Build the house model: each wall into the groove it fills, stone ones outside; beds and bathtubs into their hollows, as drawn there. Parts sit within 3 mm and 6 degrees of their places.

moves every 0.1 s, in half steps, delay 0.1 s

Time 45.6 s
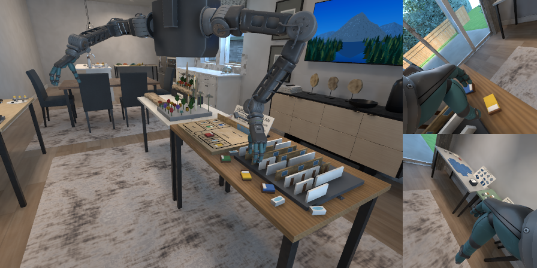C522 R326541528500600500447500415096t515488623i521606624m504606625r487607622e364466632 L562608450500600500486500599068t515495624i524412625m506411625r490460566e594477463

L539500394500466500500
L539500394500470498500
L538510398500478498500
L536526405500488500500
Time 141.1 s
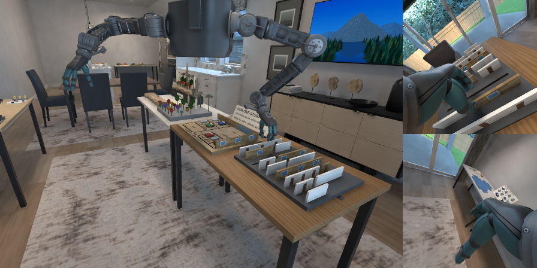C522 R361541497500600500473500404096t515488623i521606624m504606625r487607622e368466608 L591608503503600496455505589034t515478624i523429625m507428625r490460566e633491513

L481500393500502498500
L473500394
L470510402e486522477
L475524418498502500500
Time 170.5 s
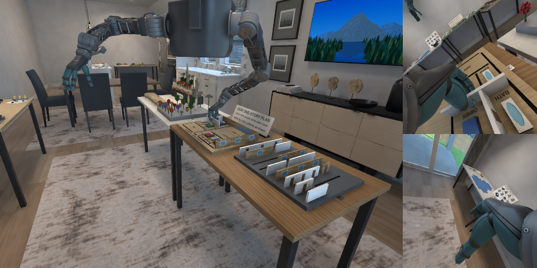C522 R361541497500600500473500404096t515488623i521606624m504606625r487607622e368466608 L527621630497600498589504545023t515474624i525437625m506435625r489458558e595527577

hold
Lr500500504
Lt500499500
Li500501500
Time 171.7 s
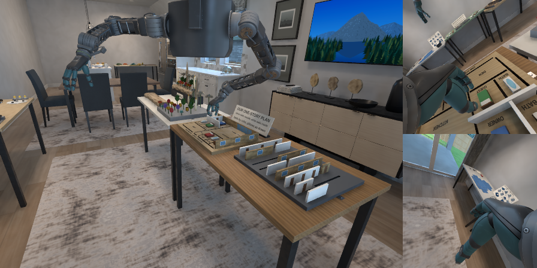C522 R361541497500600500473500404096t515488623i521606624m504606625r487607622e368466608 L525607614497600498588504547034t515478625i524429625m506429625r490460566e607522569

L484500387500484500500
L484500387500482500500
L484500387498480500500
L486500387498478500500
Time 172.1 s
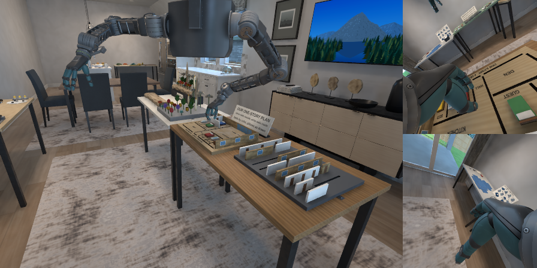C522 R361541497500600500473500404096t515488623i521606624m504606625r487607622e368466608 L521607587497600498581504559034t515478625i524429625m506429625r490460566e614522558

L487500389498476502500
L484500387498476502500
L484500387500476500500e501510470
L486500387500476500500e499510468
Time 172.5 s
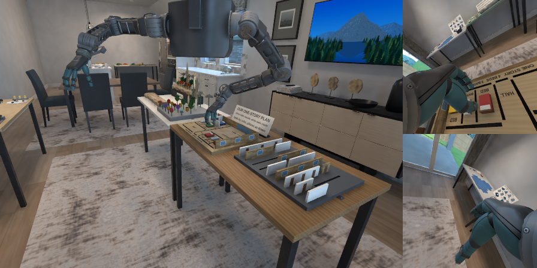C522 R361541497500600500473500404096t515488623i521606624m504606625r487607622e368466608 L518607563497600497569504572034t515478625i524429625m506429625r490460566e616523552

L492500386498476500500e499508470
L497498388498476500500e502506472
L501498388500478500500
L506500387500478500500
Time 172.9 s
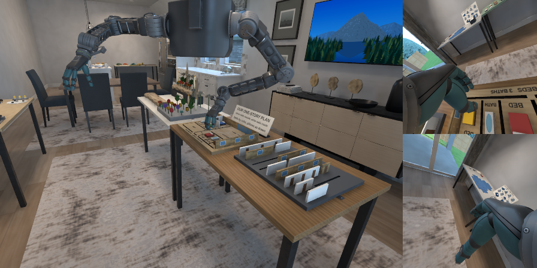C522 R361541497500600500473500404096t515488623i521606624m504606625r487607622e368466608 L517607542498600496558505582034t515478625i524429625m506429625r490460566e616524548

L513500389498476500500
L517500390498476500500
L523498390500476500500e507500461
L531498391500476500500e509496459
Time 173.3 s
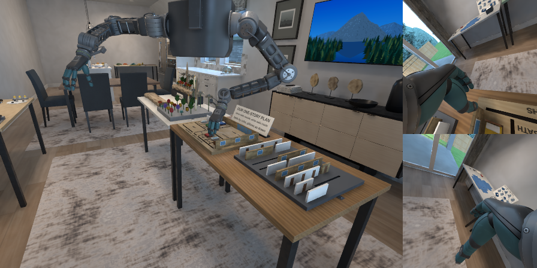C522 R361541497500600500473500404096t515488623i521606624m504606625r487607622e368466608 L521607515498600496541504591034t515478625i524429625m506429625r490460566e617525539

L537498392498478500500e511490461
L541500396498478500500
L548500398500476500500
L554500401500476500500
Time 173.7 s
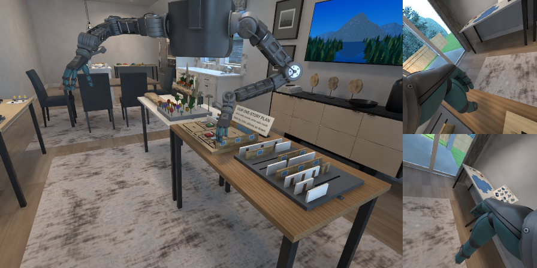C522 R361541497500600500473500404096t515488623i521606624m504606625r487607622e368466608 L528607495499600495527505596034t515478625i524429625m506429625r490460566e619523533

L560500405498478498500
L564500408498478498500
L569500412500476500500e517472466
L573500416500476500500e517470466
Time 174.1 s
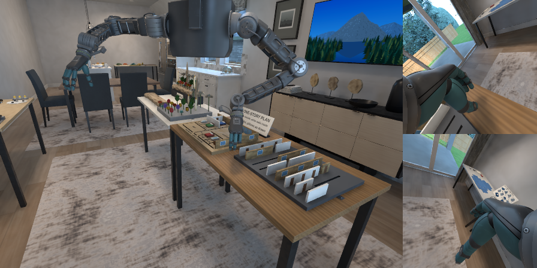C522 R361541497500600500473500404096t515488623i521606624m504606625r487607622e368466608 L544607473500600495507505600034t515478625i524429625m506429625r490460566e623517525

L579500417500476500500
L582500423500478500500
L584500425498478498500
L586500426498476498500
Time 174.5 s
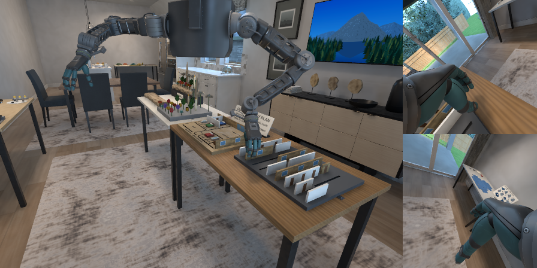C522 R361541497500600500473500404096t515488623i521606624m504606625r487607622e368466608 L561607456501600495490505599034t515478625i524429625m506429625r490460566e626511520

L586500428500476500500
L588498428500476500500e508474477
L588498428500478500500e506478477
L588500430500478498500e502486482
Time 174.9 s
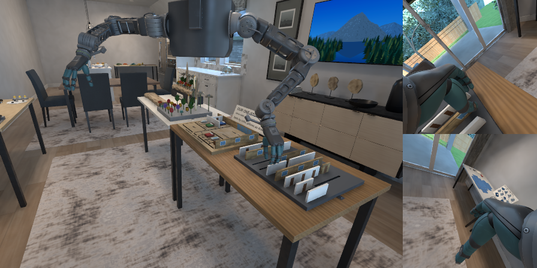C522 R361541497500600500473500404096t515488623i521606624m504606625r487607622e368466608 L578607442502600495475505597034t515478625i524429625m506429625r490460566e628507517

L588502430500478500500e499494484
L588500428500480500500e496496482
L588500430500484498500
L588500430500488498500
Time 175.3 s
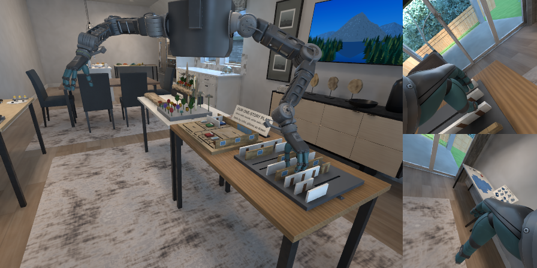C522 R361541497500600500473500404096t515488623i521606624m504606625r487607622e368466608 L599607426503600496459505591034t515478625i524429625m506429625r490460566e628505512

L583510435
L573522442498496500500
L551532460
L523530482
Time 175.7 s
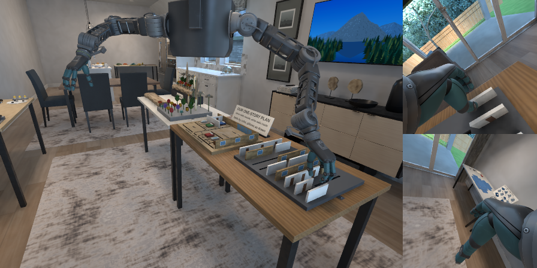C522 R361541497500600500473500404096t515488623i521606624m504606625r487607622e368466608 L615611414503600495456505590034t515478625i524429625m506429625r490460566e624509508

L506520496
hold
L500502500
hold
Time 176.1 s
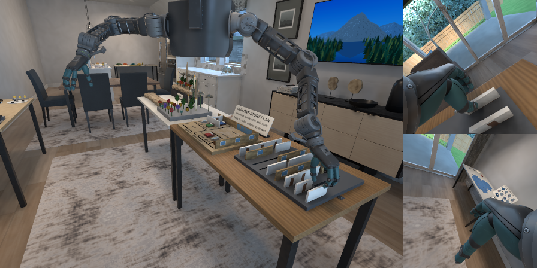C522 R361541497500600500473500404096t515488623i521606624m504606625r487607622e368466608 L615614413503600495456506590034t515478625i524429625m506429625r490460566e622511508

hold
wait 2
L498520502t500494500i500504500m500505500
L498540502500498500500
L496546502t500494500i500505500m500505500
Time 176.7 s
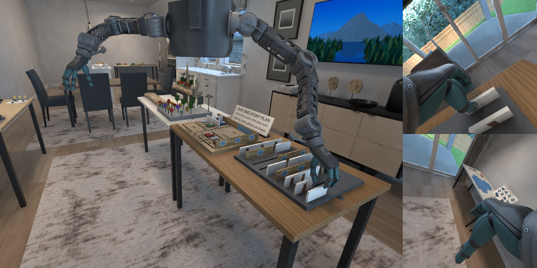C522 R361541497500600500473500404096t515488623i521606624m504606625r487607622e368466608 L615617413503600495456506590029t515475625i524431625m506431625r490460566e620515508

L500536500t500494500i500505500m500505500
L502518500t500495500i500505500m500505500
Lt500495500i500505500m500505500
L500500500t500495500i500505500m500505500
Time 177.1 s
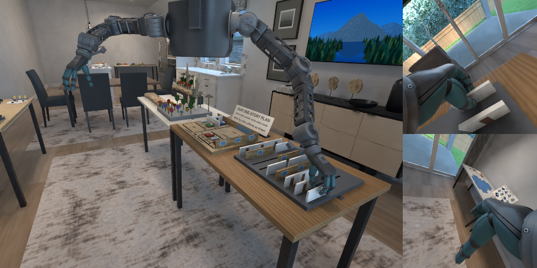C522 R361541497500600500473500404096t515488623i521606624m504606625r487607622e368466608 L615623413503600495456506589016t515468625i524437625m506437625r490460566e617518507

Lt500495500i500505500m500505500
Lt500494500i500505500m500505500
Lt500494500i500505500m500505500
Lt500499500i500505500m500501500
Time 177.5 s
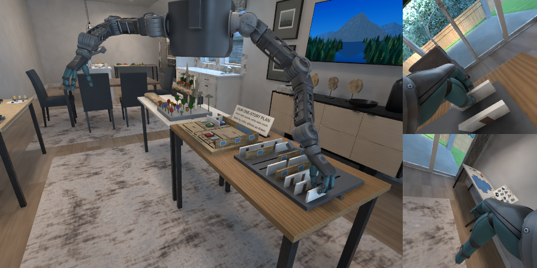C522 R361541497500600500473500404096t515488623i521606624m504606625r487607622e368466608 L615623413503600495456506589007t515464625i524442625m506442626r490460566e617518507

Lt501495498i499502499m500502499
Lt501489496i499503498m499504497r500500498
Lt502483493i498505497m499507496r500500497
Li499507497
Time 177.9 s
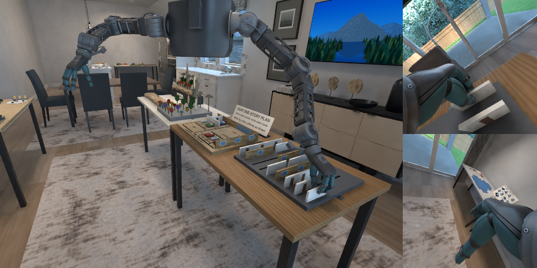C522 R361541497500600500473500404096t515488623i521606624m504606625r487607622e368466608 L615623413503600495456506589004t515462625i524443625m506443625r490460565e617518507

Lt501485495r500500497
Lr500500497
hold
L500498500r500500497
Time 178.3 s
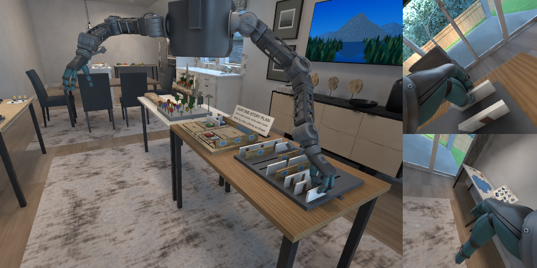C522 R361541497500600500473500404096t515488623i521606624m504606625r487607622e368466608 L615623413503600495456506589003t515462624i524444625m506443625r490460561e617518507

L500486500
L500470500r500499497
L500450500e530460499
L500434498e538444499
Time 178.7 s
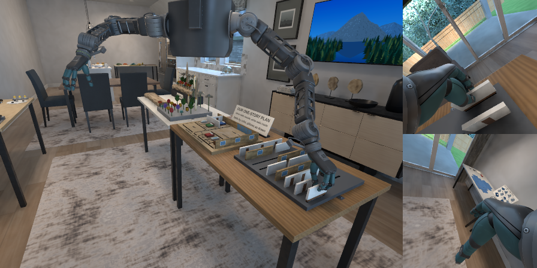C522 R361541497500600500473500404096t515488623i521606624m504606625r487607622e368466608 L615618414503600495455506589003t515462625i524444625m506443625r490459558e619516508

L500420500r500499498
L498410500
L498406500
L498408498502502500500
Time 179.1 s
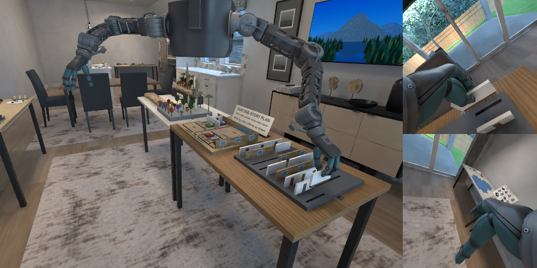C522 R361541497500600500473500404096t515488623i521606624m504606625r487607622e368466608 L615601414503600495455506589003t515462625i524444625m506443625r490458556e627503508

L498420500
L498434500
L500462502
L500486500
